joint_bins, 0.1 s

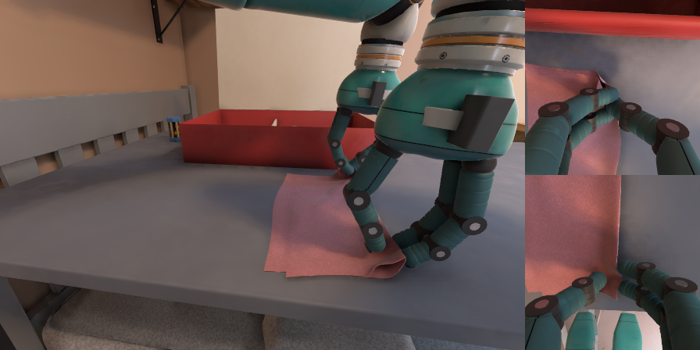R joints 100 59 -77 127 -95 78 1, 385 -85 826, 0 11 -99, -1 -99 -11, 11, tips 0 -15 146, 12 13 147, -12 13 147. L joints 111 11 -71 47 -101 92 -31, 576 -85 835, 4 8 -100, 0 -100 -8, 0, tips 0 2 143, 12 -2 144, -12 -5 145. Torso joints 401. Base. Head 8 22. Camera 190 13 965, 92 13 -37, 14 -99 0

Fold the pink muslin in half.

127 129 128 129 127 128 128 28 128 129 128 128 127 128 128 128 128 128 130 129 131 128 127 130 36 128 131 129 128 126 129 128 126 129 128 128 128 128 128 128
